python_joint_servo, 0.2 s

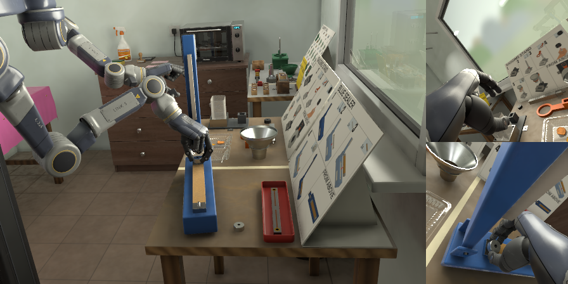R joints -56 31 20 77 -39 -83 50, 496 55 84, 0 0 -100, 96 -28 0, 18, tips 13 30 124, 24 62 125, 6 64 125, -10 41 57, -22 41 51. L joints 95 84 -133 121 -46 -53 124, 459 378 219, 68 17 -71, -69 -18 -70, 47, tips 15 -16 124, 23 -77 126, 6 -78 126, -10 -40 66, -22 -39 59. Torso joints 635. Base. Camera 511 -1008 554, 3 93 -37, 100 -6 -7
right.servo_j([-0.984, 0.539, 0.348, 1.349, -0.688, -1.445, 0.876])
right.gripper.move(0.018)
right.move_thumb(0.013, 0.030, 0.124)
right.move_index(0.024, 0.062, 0.125)
right.move_middle(0.006, 0.064, 0.125)
right.move_ring(-0.010, 0.041, 0.057)
right.move_little(-0.022, 0.041, 0.051)
left.servo_j([1.664, 1.463, -2.321, 2.111, -0.803, -0.925, 2.162])
left.gripper.move(0.047)
left.move_thumb(0.015, -0.016, 0.124)
left.move_index(0.023, -0.077, 0.126)
left.move_middle(0.006, -0.078, 0.126)
left.move_ring(-0.010, -0.040, 0.066)
left.move_little(-0.022, -0.039, 0.059)
torso.move(0.635)
base.move(0.000, 0.000, 0.000)

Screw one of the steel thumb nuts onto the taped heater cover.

right.servo_j([-0.976, 0.526, 0.343, 1.370, -0.668, -1.433, 0.843])
right.move_index(0.024, 0.064, 0.126)
right.move_middle(0.006, 0.065, 0.125)
right.move_ring(-0.010, 0.040, 0.058)
right.move_little(-0.021, 0.040, 0.052)
left.servo_j([1.664, 1.462, -2.322, 2.115, -0.803, -0.928, 2.159])
left.gripper.move(0.046)
left.move_index(0.023, -0.078, 0.126)
left.move_middle(0.006, -0.077, 0.125)
left.move_little(-0.021, -0.039, 0.059)
